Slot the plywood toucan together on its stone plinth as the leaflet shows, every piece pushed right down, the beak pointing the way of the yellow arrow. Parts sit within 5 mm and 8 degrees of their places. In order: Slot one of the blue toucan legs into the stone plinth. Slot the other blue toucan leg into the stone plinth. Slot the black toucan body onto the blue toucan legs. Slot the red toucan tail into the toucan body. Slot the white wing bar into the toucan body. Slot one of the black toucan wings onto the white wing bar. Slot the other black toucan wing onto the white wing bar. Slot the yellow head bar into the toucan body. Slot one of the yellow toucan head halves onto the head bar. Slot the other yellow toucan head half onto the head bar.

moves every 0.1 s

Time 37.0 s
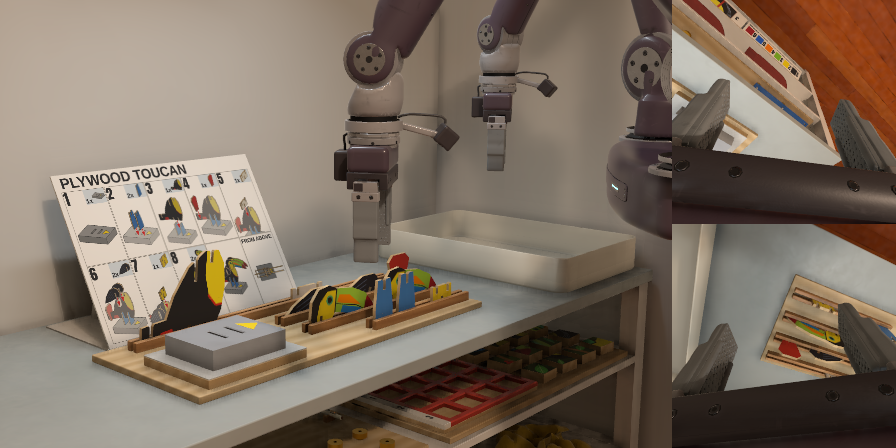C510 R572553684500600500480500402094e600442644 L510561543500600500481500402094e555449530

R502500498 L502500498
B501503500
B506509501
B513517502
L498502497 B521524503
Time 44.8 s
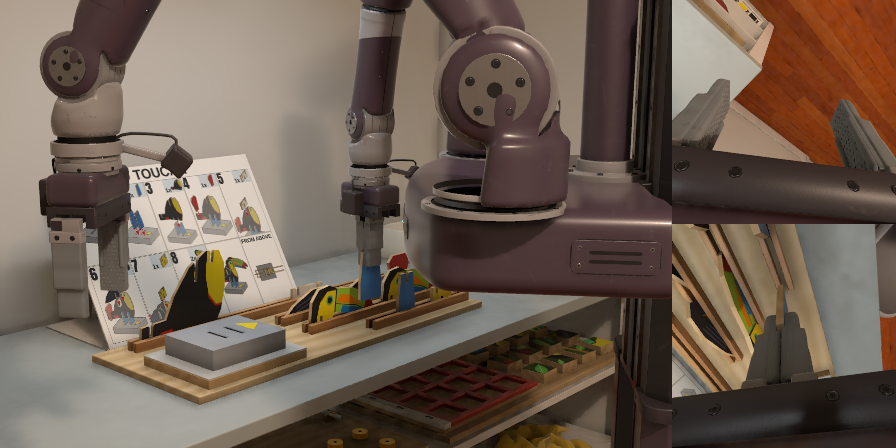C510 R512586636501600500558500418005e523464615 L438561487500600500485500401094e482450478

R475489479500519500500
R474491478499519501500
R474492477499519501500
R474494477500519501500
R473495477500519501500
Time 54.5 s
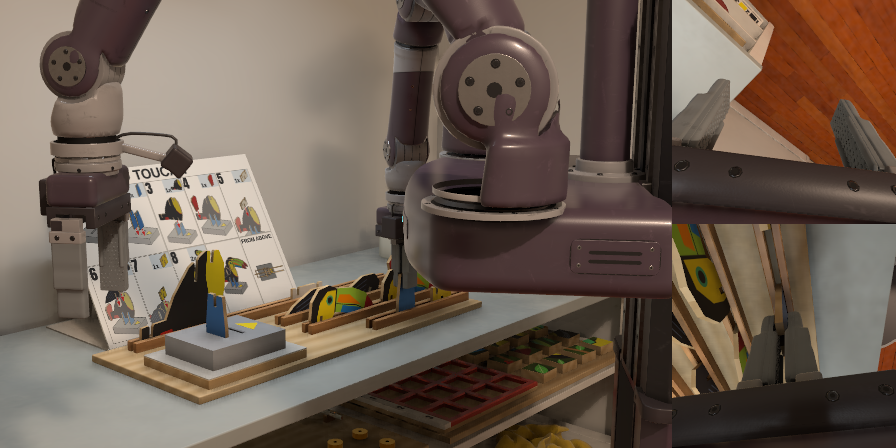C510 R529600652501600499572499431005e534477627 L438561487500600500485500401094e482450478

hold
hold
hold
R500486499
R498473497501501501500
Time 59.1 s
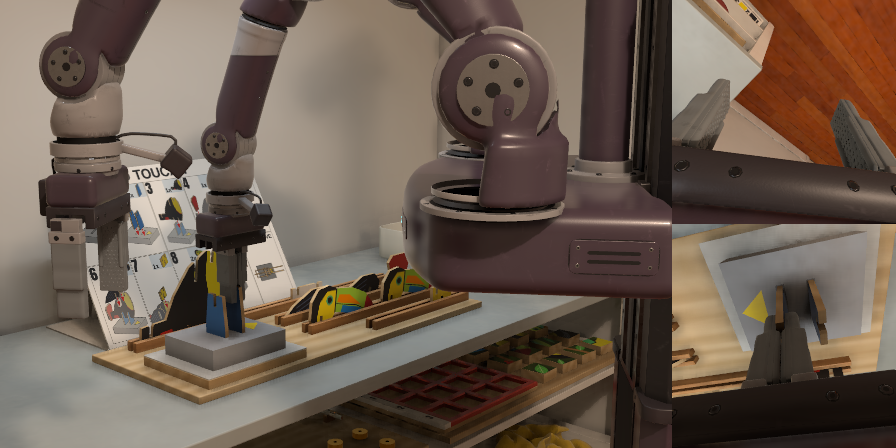C510 R461592600501600500430500428005e489471587 L438561487500600500485500401094e482450478

R501504500
R501504499
R501504499
R501504500
hold
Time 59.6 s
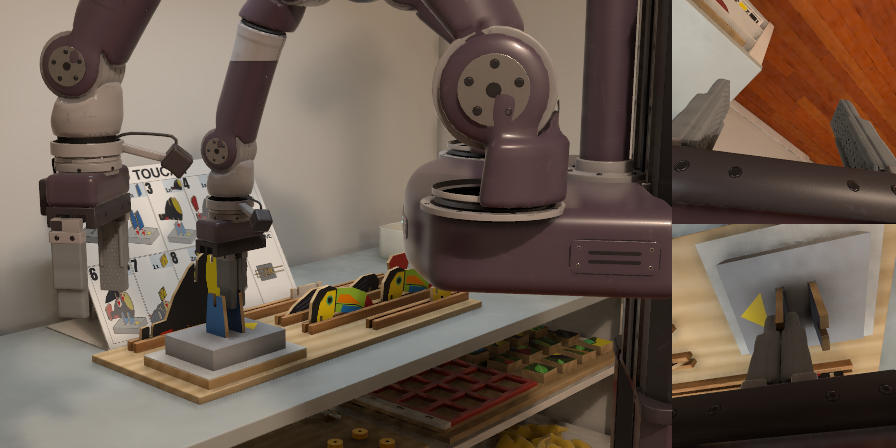C510 R461594600500600500430500428005e488473588 L438561487500600500485500401094e482450478

hold
hold
R501501500500500500515
hold
hold
hold
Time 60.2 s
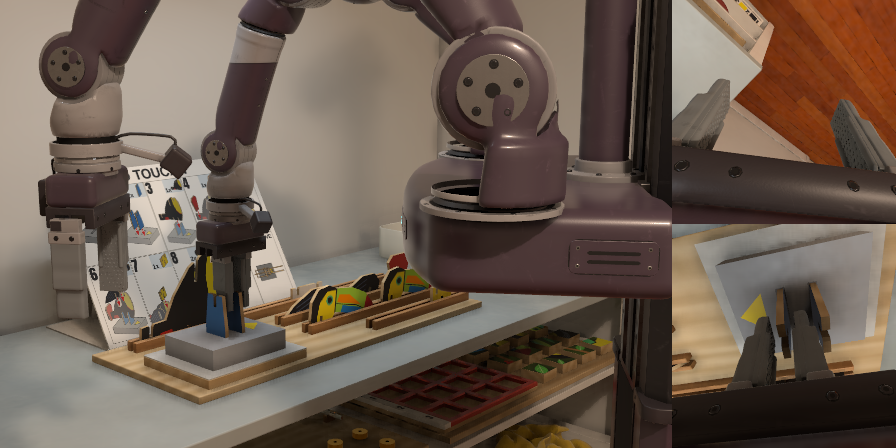C510 R461594600501600500430500428020e488473588 L438561487500600500485500401094e482450478

R501498499
hold
hold
hold
R501486500
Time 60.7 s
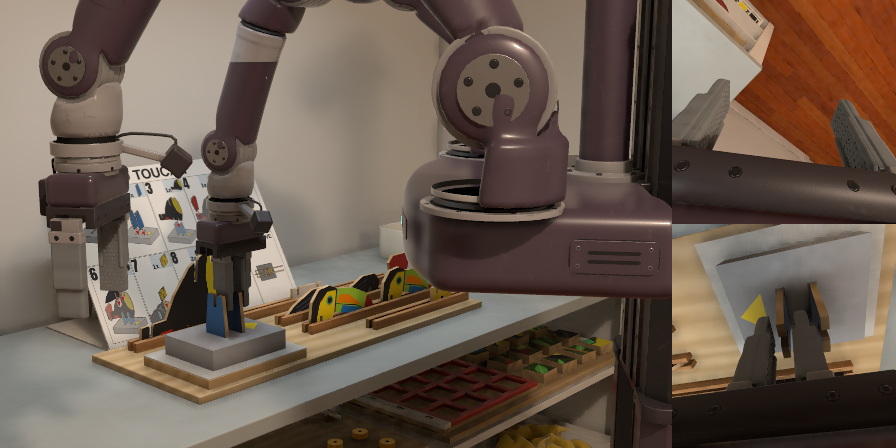C510 R461594600501600500430500428020e488473588 L438561487500600500485500401094e482450478

R501472500500499500500
R499467503500495500500
R497469508500491500503
R495476513500486500500
R494483516500483499500
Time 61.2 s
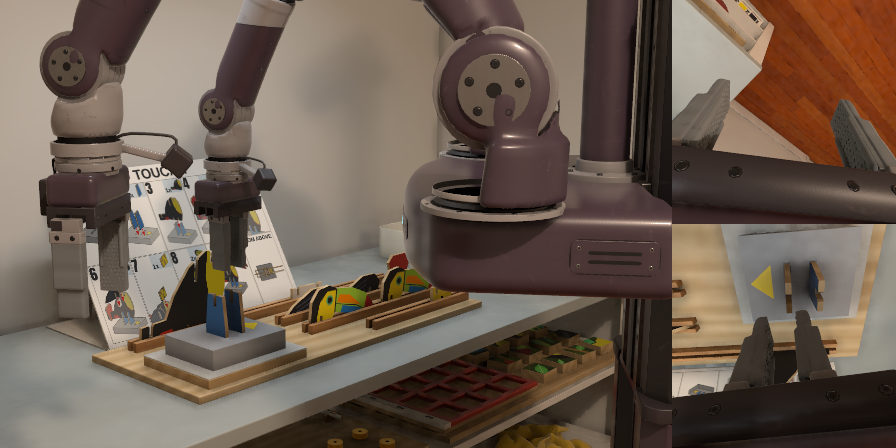C510 R459579604500600500443500418023e493463587 L438561487500600500485500401094e482450478

R492488518500481499500
R492491519501481500504
R493493520501481500500
R492493520500481500500
R492495520500481500500
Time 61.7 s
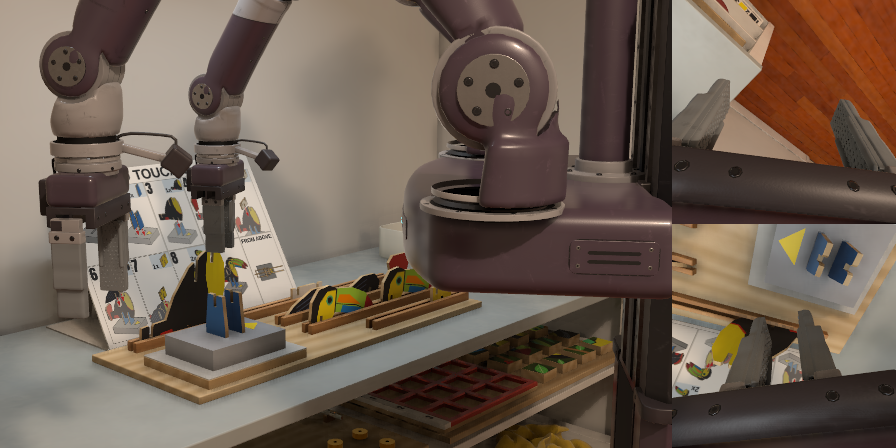C510 R455575615500600500474500403027e494464592 L438561487500600500485500401094e482450478

R492497520500481500503
R491497521501481500500
R491497521501481501500
R492498520500481501500
R492498520500481500500
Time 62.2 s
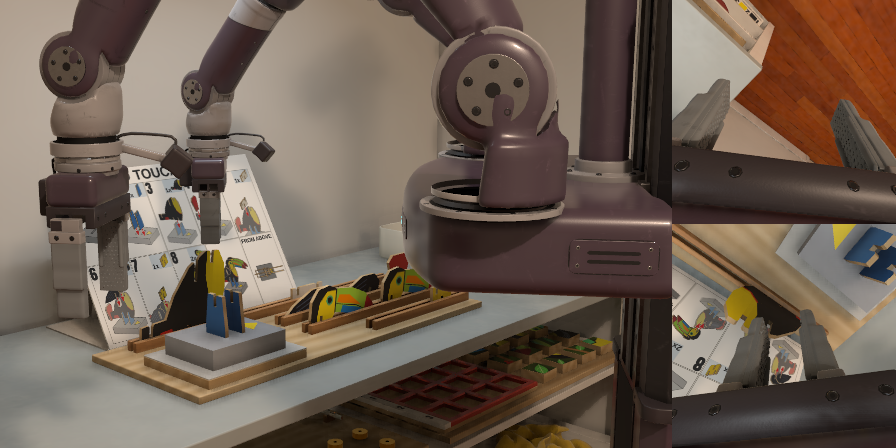C510 R450574626500600499510499400030e492468598 L438561487500600500485500401094e482450478

R492499520501481500500
R492499519501482501500
R494499515500486501500
R496499511501490500500
R499499506501494500500
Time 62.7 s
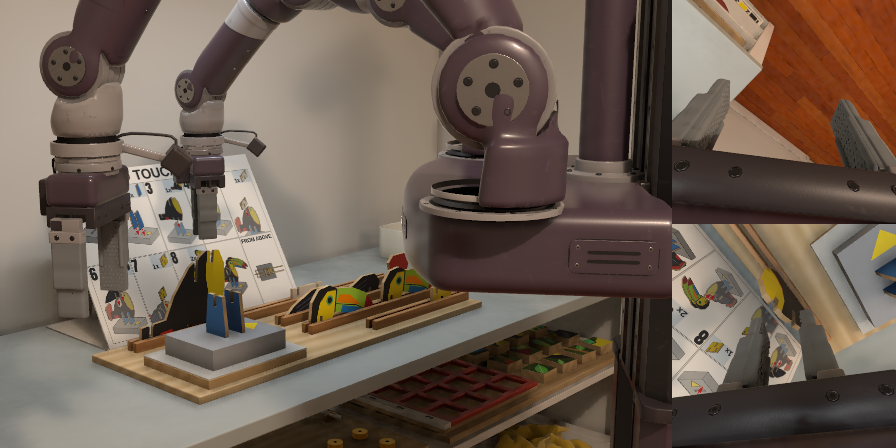C510 R446575635500600500536500407030e491474602 L438561488500600500485500401094e482450478

hold
hold
hold
R500501499500496500500
R500503499500491500500
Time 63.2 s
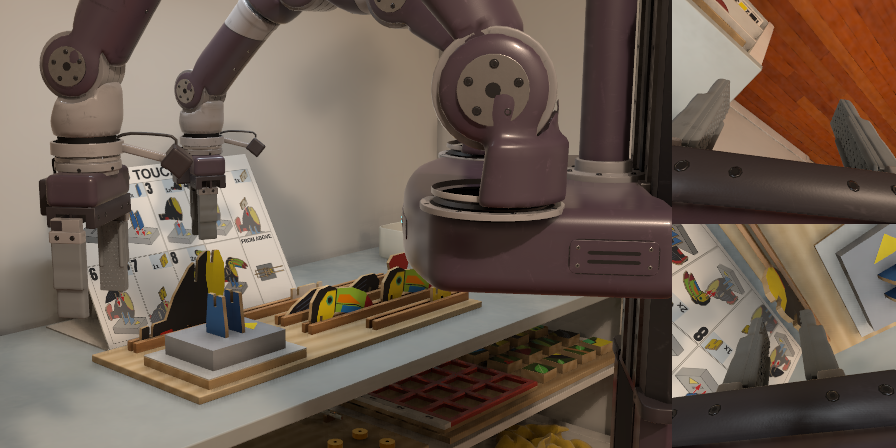C510 R446575635500600500540500408030e491474602 L438561487500600500485500401094e482450478

R501505499500486500500
R501506500500483500500
R501507500500482500500
R501508500500482500500
R501510499500485500500
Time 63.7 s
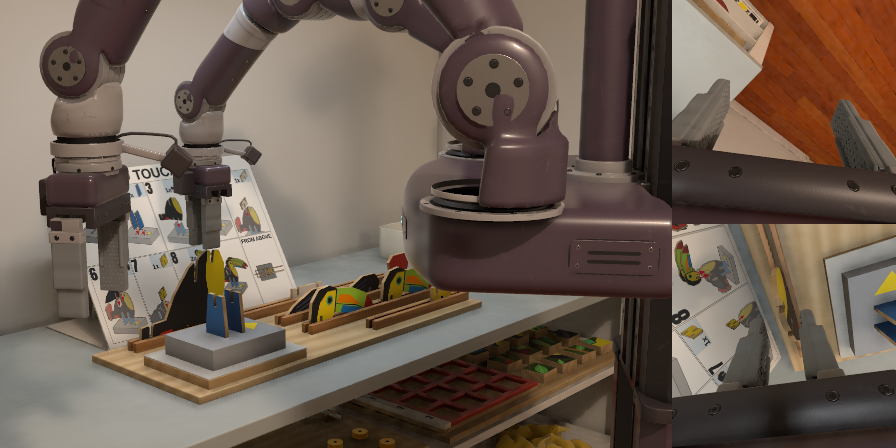C510 R446579635500600500566499425030e490477603 L438561487500600500485500401094e482450478

R501511499500488501500
R501515499
R501518499500498500500
R501512499
hold
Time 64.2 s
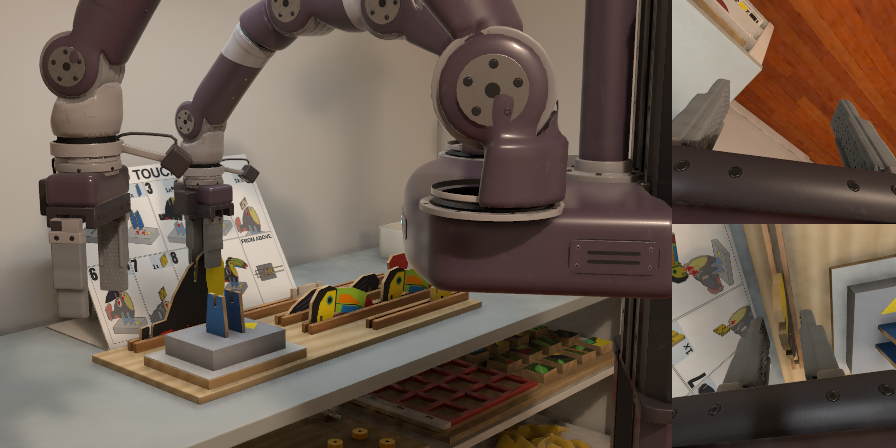C510 R446587635500600499572499431030e488483604 L438561488500600500485500401094e482450478

hold
R501499499500500500470
R501499499
hold
hold
hold
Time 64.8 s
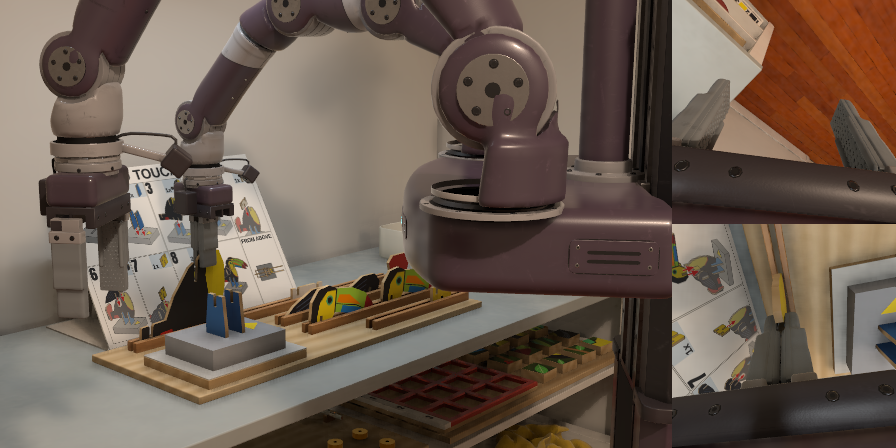C510 R446587635501600499572499431005e488483604 L438561488500600500485500401094e482450478

hold
R501485499
R502471496
R507460486501500500500
R511457476502500499500
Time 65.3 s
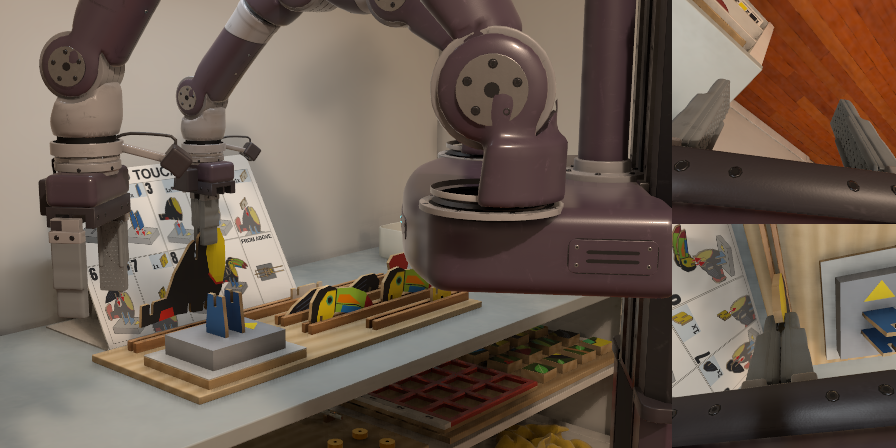C510 R448575632500600501572500431005e491474602 L438561488500600500485500401094e482450478

R515458467502500498500
R518462461501500497500
R519466457501500497500
R520469456501500497500
R520475456501500497500
